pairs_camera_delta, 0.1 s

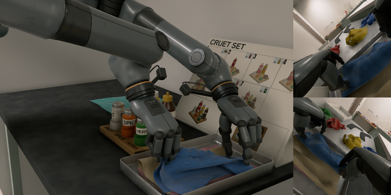R 34 131 729, -2 93 37, 59 31 -75, 0, tips 16 42 122, 24 54 123, 6 45 63, -14 43 56. L 212 130 778, 9 99 12, -41 -7 91, 36, tips 17 -10 123, 27 -82 125, 6 -44 75, -13 -41 66. Base. Camera 390, 1 -96 -28

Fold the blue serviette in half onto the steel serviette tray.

R: position x=+0 y=+0 z=+0 thumb thumb_x=+3 thumb_y=+15 thumb_z=-6 index index_x=-1 index_y=-14 index_z=-6 middle middle_x=+0 middle_y=+0 middle_z=+0 ring ring_x=+0 ring_y=+0 ring_z=+0 | L: position x=-1 y=+6 z=+1 thumb thumb_x=+0 thumb_y=+0 thumb_z=+0 index index_x=+0 index_y=+0 index_z=+0 middle middle_x=+0 middle_y=+0 middle_z=+0 ring ring_x=+0 ring_y=+0 ring_z=-1 | base forward=+0 left=+0 turn_left=+0.0
